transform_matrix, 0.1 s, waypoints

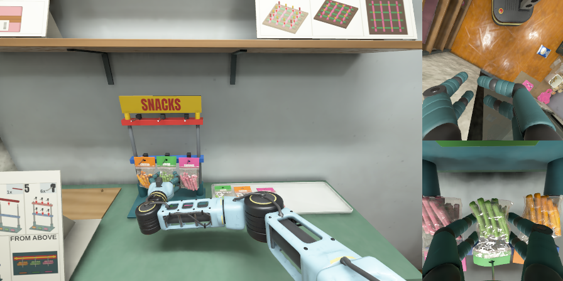R 699 -224 127, 84 -53 -15, 53 85 0, 44, tips 18 -30 131, 19 30 131, -19 30 131, -19 -30 131. L 301 523 207, -10 -1 -100, -100 1 10, 18, tips 19 -15 116, 19 -49 131, -19 -43 131, -19 -7 118. Base. Head -34 24. Camera 130 -50 547, 76 -51 -41, -56 -83 0
right matrix: -0.125 0.533 0.837 0.699 0.075 0.846 -0.528 -0.224 -0.989 -0.003 -0.146 0.127; gripper: 0.044; thumb: 0.018 -0.030 0.131; index: 0.019 0.030 0.131; middle: -0.019 0.030 0.131; ring: -0.019 -0.030 0.131
left matrix: -0.011 -0.995 -0.097 0.301 -1.000 0.012 -0.010 0.523 0.011 0.096 -0.995 0.207; gripper: 0.018; thumb: 0.019 -0.015 0.116; index: 0.019 -0.049 0.131; middle: -0.019 -0.043 0.131; ring: -0.019 -0.007 0.118
base: 0.000 0.000 0.000
head: -0.594 0.420

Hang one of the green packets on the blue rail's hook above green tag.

right matrix: -0.125 0.533 0.837 0.699 0.075 0.846 -0.528 -0.223 -0.989 -0.004 -0.146 0.127; gripper: 0.040; thumb: 0.018 -0.028 0.131; index: 0.019 0.029 0.131; middle: -0.019 0.029 0.131; ring: -0.019 -0.028 0.131
left matrix: -0.020 -0.995 -0.098 0.301 -1.000 0.022 -0.018 0.522 0.020 0.097 -0.995 0.207; gripper: 0.017; thumb: 0.019 -0.014 0.116; index: 0.019 -0.048 0.132; middle: -0.019 -0.043 0.132
head: -0.592 0.421
